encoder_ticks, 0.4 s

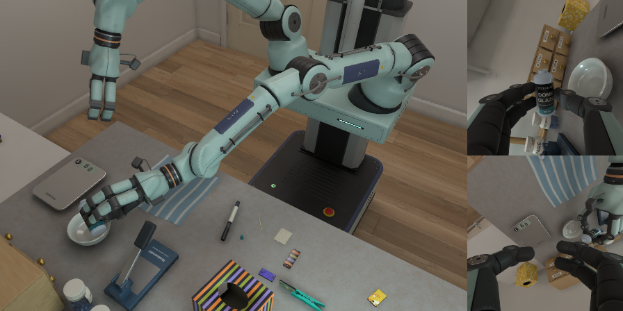R joints 10 41 22 56 -63 78 -66, 815 -333 230, 41 -5 -91, 54 82 20, 34, tips 0 -29 159, 15 28 160, -15 27 160. L joints -31 87 -30 39 5 -21 40, 984 -187 107, 91 -40 -13, -26 -30 -92, 29, tips 0 26 177, 15 -26 178, -15 -26 178. Torso joints 358. Camera 1286 394 843, -60 -40 -69, -56 83 0
2159,2512,2300,2680,1326,2931,1300,34,0,-29,159,15,28,160,-15,27,160,1700,3035,1709,2493,2105,1812,2501,29,0,26,177,15,-26,178,-15,-26,178,358

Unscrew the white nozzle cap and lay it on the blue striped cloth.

2156,2511,2297,2677,1323,2927,1310,34,0,-29,159,15,28,160,-15,27,160,1698,3037,1701,2492,2115,1812,2495,14,0,3,168,15,-9,172,-15,-6,171,358
